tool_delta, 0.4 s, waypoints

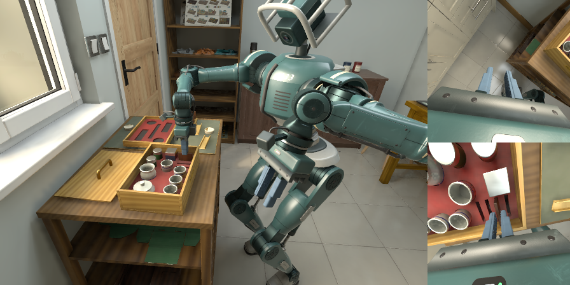R -108 488 807, 0 100 0, 12 0 99, 11. L 115 347 388, -32 94 -13, -37 1 93, 26. Base. Camera 578, 1 49 87, 100 -1 0

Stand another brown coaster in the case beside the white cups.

R507560470500500500500 L500500499 B501500500
